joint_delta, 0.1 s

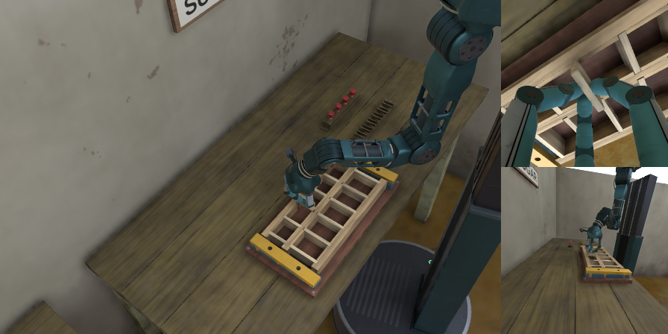R joints -38 -2 112 -19 -77 -158, 364 168 98, -2 -9 -100, -97 -22 4, 8, tips 0 -11 150, 14 8 152, -9 5 150. Torso joints 842. Base. Camera 102 968 1260, 30 -57 -77, -92 -39 -7

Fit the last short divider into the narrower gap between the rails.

R500498490499511504492t500503499i490494495m507496496 B500500500
